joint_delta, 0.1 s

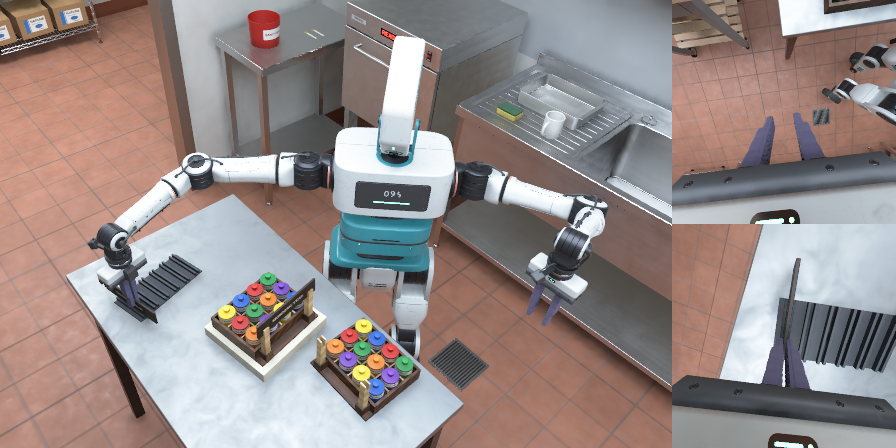R joints 89 88 -100 56 -84 81 -91, 317 -728 54, 0 0 -100, -85 53 0, 5. L joints 98 66 -73 98 97 -113 -11, 430 379 249, 0 0 -100, -71 -70 0, 34. Torso joints 398. Base. Camera 1356 -129 1406, -72 -1 -69, -5 100 4

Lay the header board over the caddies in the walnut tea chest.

R533507540509458561506495 B500500500
